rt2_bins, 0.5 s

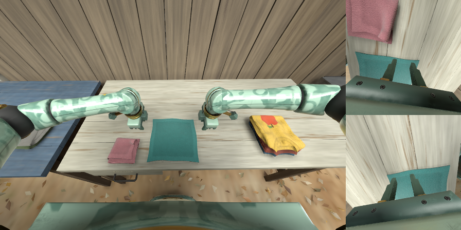R 455 -156 895, 17 1 -98, -98 2 -17, 36. L 458 155 894, 19 -1 -98, 98 -1 19, 36. Base. Head 0 52. Camera 137 0 1379, 61 0 -79, 0 -100 0

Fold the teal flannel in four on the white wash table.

0 182 161 100 127 163 129 172 182 95 100 130 163 127 171 128 128 128 128 128
